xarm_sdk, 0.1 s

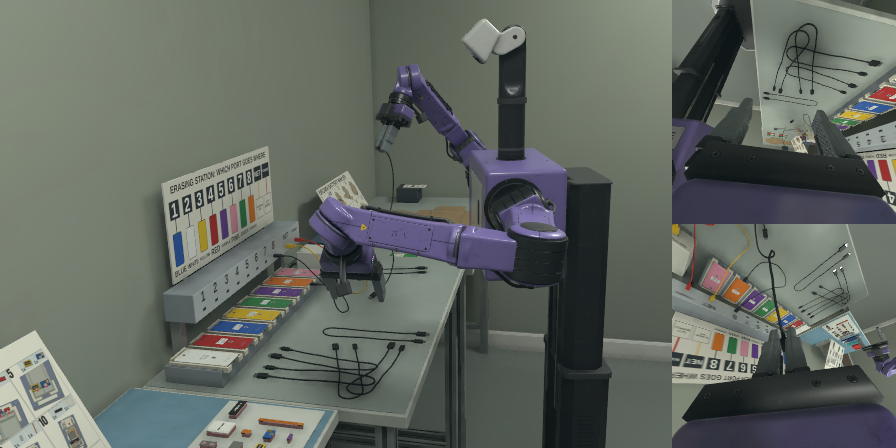R 351 -283 442, 37 36 -86, -70 71 0, 11. L 398 329 241, -12 -56 -82, 98 -21 0, 84. Base. Camera 316 1574 691, 9 -97 -24, -100 -8 -5
right.set_servo_cartesian([351.3, -283.0, 441.6, -180.0, 31.2, -135.6])
right.set_gripper_position(97)
left.set_servo_cartesian([397.6, 329.4, 240.9, 180.0, 35.1, 77.7])
left.set_gripper_position(760)
base.move(0.0, 0.0, 0.0)

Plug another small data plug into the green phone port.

right.set_servo_cartesian([354.4, -304.9, 474.6, -179.6, 33.6, -145.1])
right.set_gripper_position(0)
left.set_servo_cartesian([397.8, 329.6, 240.8, 180.0, 35.1, 77.7])
